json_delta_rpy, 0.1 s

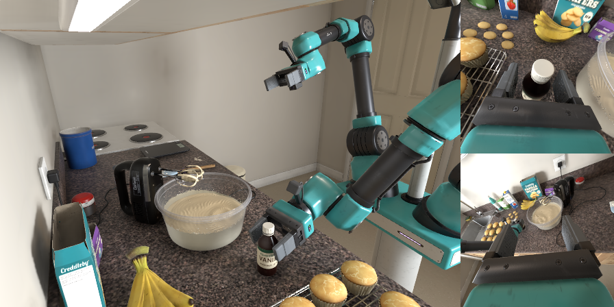R 488 -191 373, 92 32 -24, 27 -94 -22, 81. L 731 164 78, 92 23 -31, 25 -97 1, 64. Camera 991 590 467, -36 -87 -35, -92 39 -2

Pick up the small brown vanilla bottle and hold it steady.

{"right": {"position": {"x": -0.1, "y": 0.0, "z": 0.0}}, "left": {"position": {"x": -0.1, "y": 0.0, "z": 0.0}}}
